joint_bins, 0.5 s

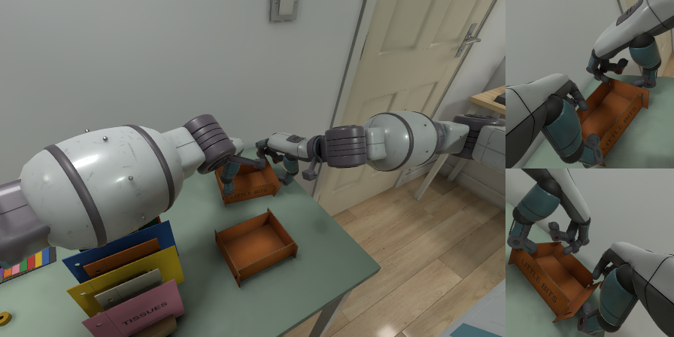R joints 101 43 -77 133 19 -80 73, 674 -10 46, 32 9 -94, 91 24 33, 33, tips 23 21 138, 24 94 139, 9 54 93. L joints 128 59 -99 127 54 -50 49, 678 110 55, 10 -7 -99, -83 55 -12, 33, tips 24 -21 138, 24 -94 139, 8 -55 93. Torso joints 270. Camera 202 318 526, 67 -38 -64, -47 -88 4

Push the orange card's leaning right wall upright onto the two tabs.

133 117 130 120 145 120 124 70 128 128 127 128 128 128 128 128 128 128 128 128 128 128 128 128 77 128 128 128 128 128 128 128 128 128 128
